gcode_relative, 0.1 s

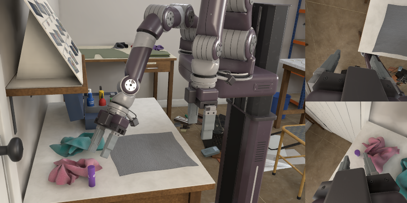R 513 249 111, 47 39 -79, 64 -77 0, 44. L 237 356 222, 0 0 -100, 1 -100 0, 94. Base. Camera 554 1064 574, -23 -91 -35, -97 23 3

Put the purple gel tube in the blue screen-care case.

T1 G91 G1 X2.9 Y2.2 Z-7.5 A0.0 B0.0 C0.0 S40.6
